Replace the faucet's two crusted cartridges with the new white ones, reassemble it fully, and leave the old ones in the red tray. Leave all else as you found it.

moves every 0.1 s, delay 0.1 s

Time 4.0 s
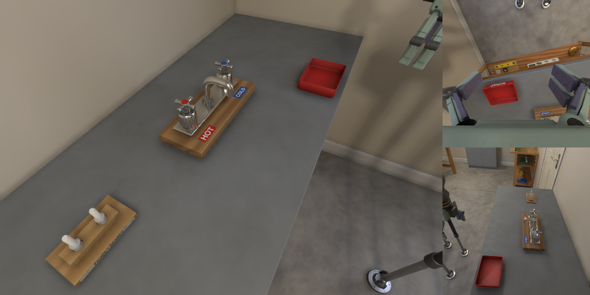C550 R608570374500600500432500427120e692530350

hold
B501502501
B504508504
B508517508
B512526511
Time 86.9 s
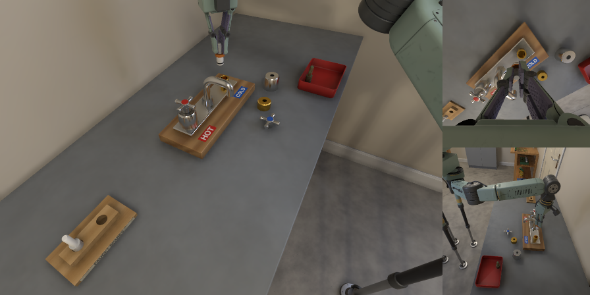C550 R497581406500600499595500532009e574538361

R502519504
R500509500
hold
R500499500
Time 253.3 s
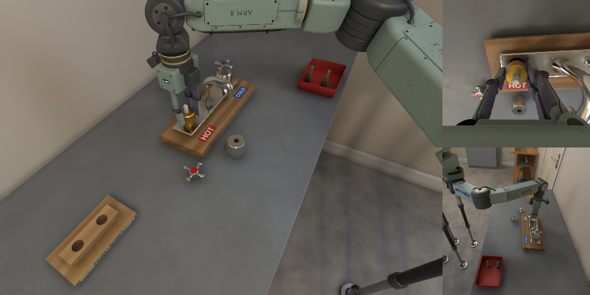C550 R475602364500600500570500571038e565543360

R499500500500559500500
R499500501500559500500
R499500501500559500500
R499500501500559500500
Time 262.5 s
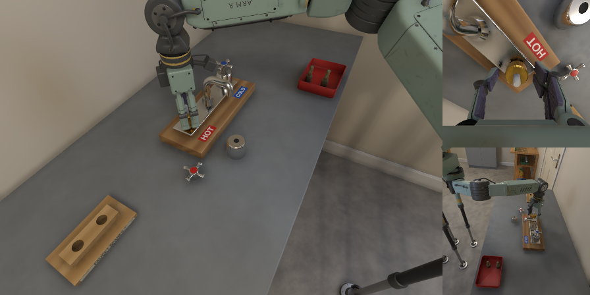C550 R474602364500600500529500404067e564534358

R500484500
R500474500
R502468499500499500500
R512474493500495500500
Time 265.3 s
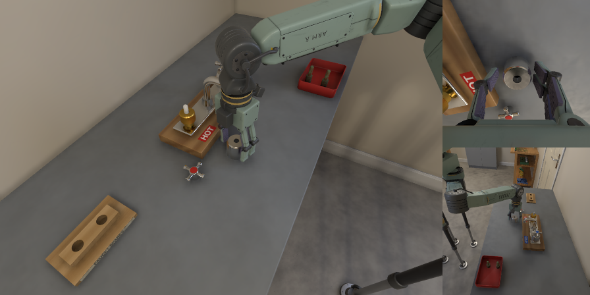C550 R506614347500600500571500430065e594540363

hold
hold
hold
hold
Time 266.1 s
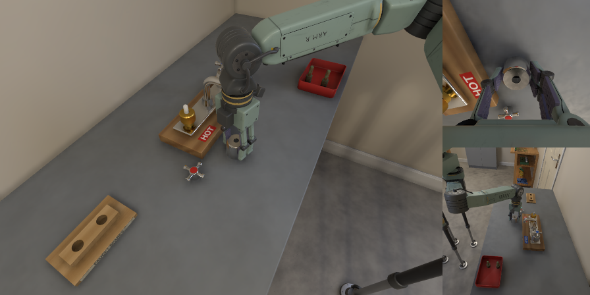C550 R506614347500600500571500430050e594540363

R499487500e501499500
R495474502e497491498
R489464506
R479459512
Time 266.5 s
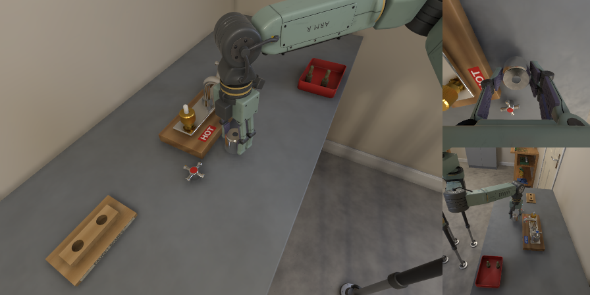C550 R504604348500600500571501430050e593537362

R469460517
R462466520
R458470523
R457477523
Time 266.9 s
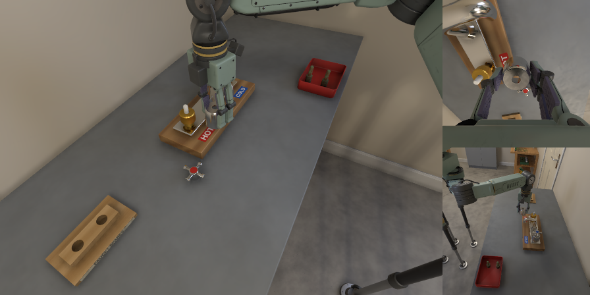C550 R489589356500600500571499430050e579532360

R460484522
R468493518
R477499513
R488502507
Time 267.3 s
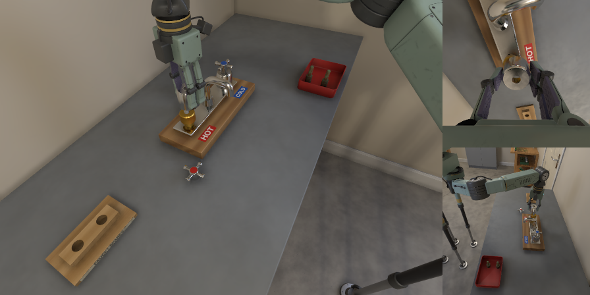C550 R475585364500600500571500430050e565532357

hold
hold
hold
R501507500
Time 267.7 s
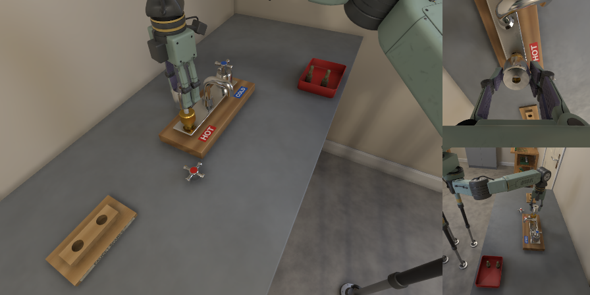C550 R474585364500600500571500430050e564533357

R501515500
R501520501
R501519501
R501518500
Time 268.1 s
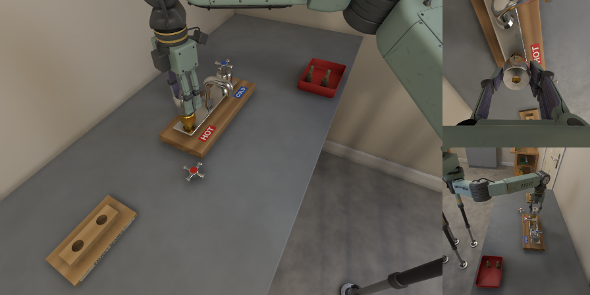C550 R475593364500600500571500430050e565536358

R500518500
R500519500
R500517500
R500514500
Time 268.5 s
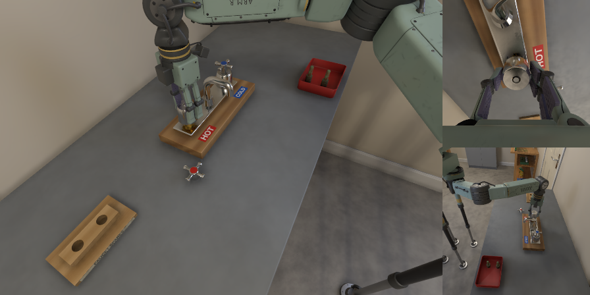C550 R475600364500600500571500430050e565539360

R500512500
hold
R501502500
hold
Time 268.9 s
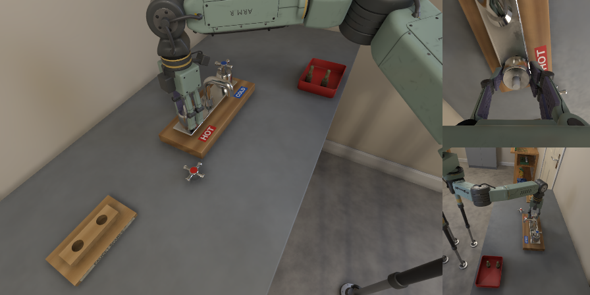C550 R475603364500600500571500430050e565540360

hold
R500500500500500500513
hold
hold
hold
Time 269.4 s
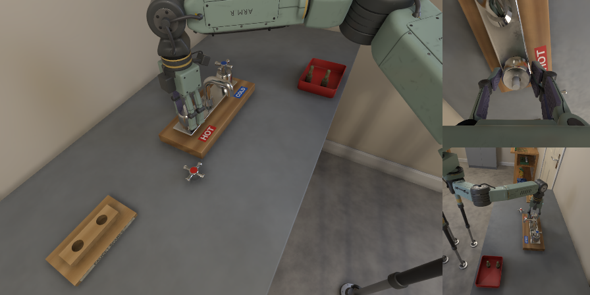C550 R475603364500600500571500430063e565540360

R500500500
Re499504501
R500496500
R500488500
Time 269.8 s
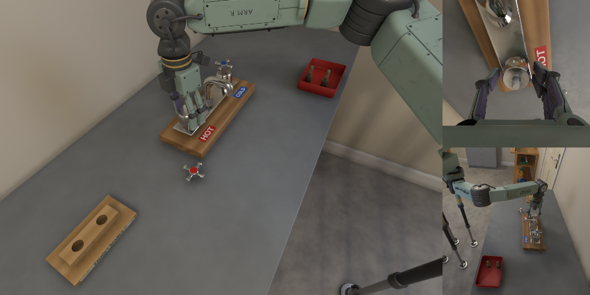C550 R475603364500600500571500430063e565541360

R500476500
R500465500
R501466492500494499500
R504477478500483499500
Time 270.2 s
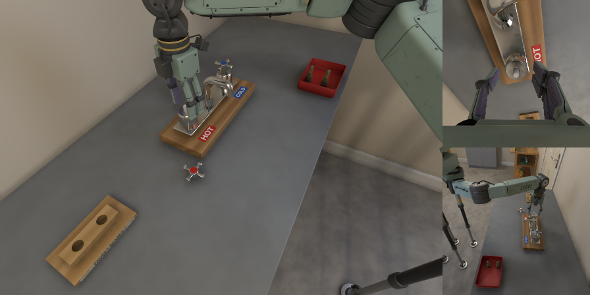C550 R475591363500600500573500432063e565535358

R506492463499474500500
R508503455499470500500
R509512450500468500500
R508518452500468500500
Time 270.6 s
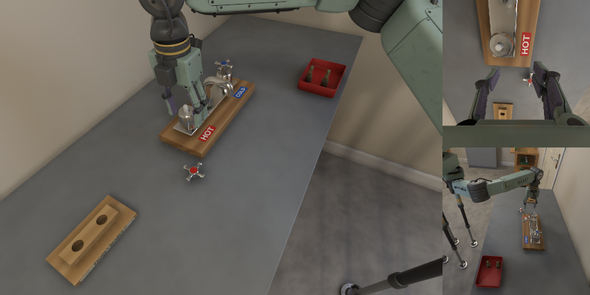C550 R478591346500600501594500467063e567535359

R508524456499468500500
R506529463499470499500
R504530474499473499500
R503526485499476500500
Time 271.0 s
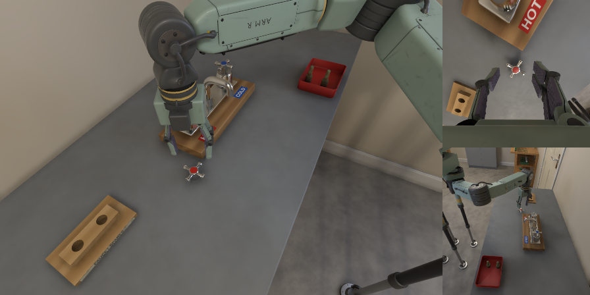C550 R481602330500600500599500511063e565541360

R502518494500482500500
R500508499500492500500
hold
hold
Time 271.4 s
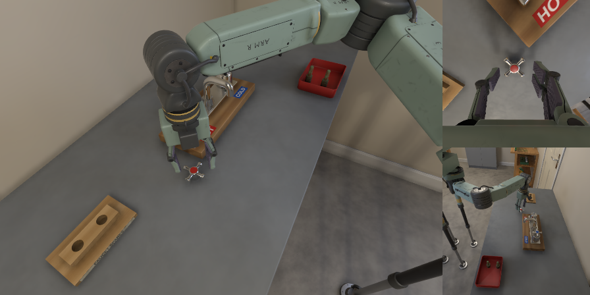C550 R481607328500600500596500527063e565544361

hold
R501505500500500500492
R501512500e500510502
R500518500
R500519500
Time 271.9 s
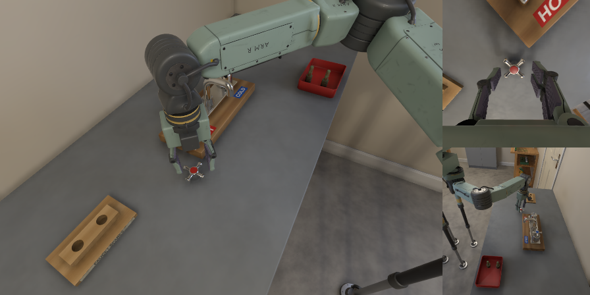C550 R481610328500600500596500527055e565547361

R500514499
R500508500
R500503500
R500501500
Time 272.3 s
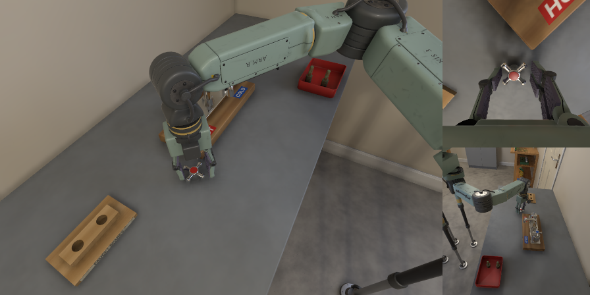C550 R481615328500600500596500527055e565549362

hold
hold
R500500500500500500470
hold
hold
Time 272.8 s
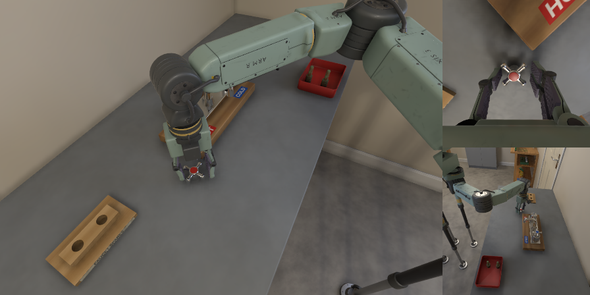C550 R481615328500600500596500527052e565549362

hold
hold
hold
hold
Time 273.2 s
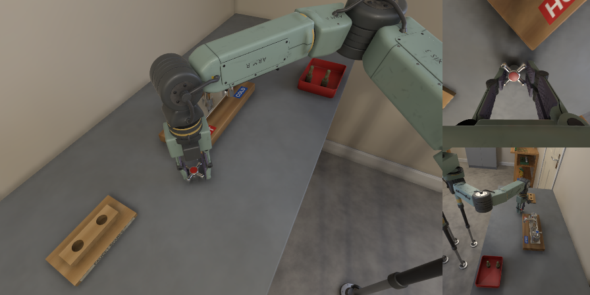C550 R481615328500600500596500527037e565549362

hold
R500499500
R500494500
R500486501
